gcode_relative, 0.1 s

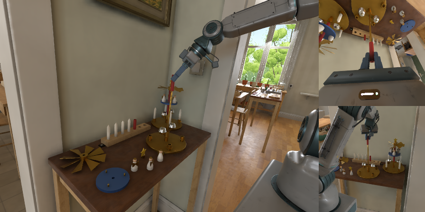R 548 -5 306, 44 36 -82, -64 77 0, 13. Base. Camera 103 500 369, 69 -67 -27, -67 -73 9

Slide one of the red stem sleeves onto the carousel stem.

G91 G1 X0.0 Y-0.4 Z-7.1 A0.0 B0.0 C0.0 S0.1
